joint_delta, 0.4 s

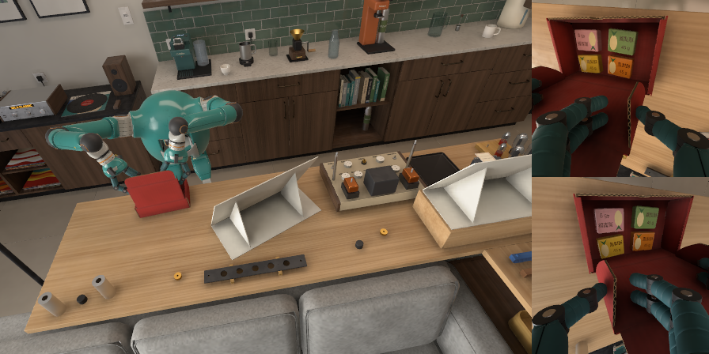R joints 141 76 -86 90 116 -79 -39, 590 -175 1021, 23 32 -92, 5 94 34, 26, tips 0 -24 145, 12 19 146, -12 20 146. L joints 137 47 -72 73 -73 84 147, 603 -16 1023, 18 -34 -92, 9 94 -33, 32, tips 0 27 146, 12 -23 147, -12 -22 147. Torso joints 326. Base. Camera 1585 132 1854, -71 17 -68, 30 95 -7

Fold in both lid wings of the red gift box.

R485541547472536463324504t500500500i500504501m500503501 L482555551508534515320496t500495499i500500500m500500500 B500500500
